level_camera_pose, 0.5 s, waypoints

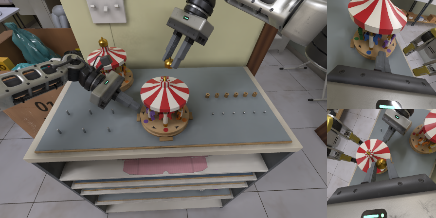R 21 241 397, -46 82 -33, -59 0 81, 29. L -88 368 343, 83 50 -26, -30 0 -96, 0. Base. Head -2 48. Camera 432, 0 74 67, 100 0 0
R505560349454582467441500581029 L478592336583550474470500404000 B500500500 E500500

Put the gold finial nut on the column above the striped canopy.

R506556342461582458426500568000 E499500
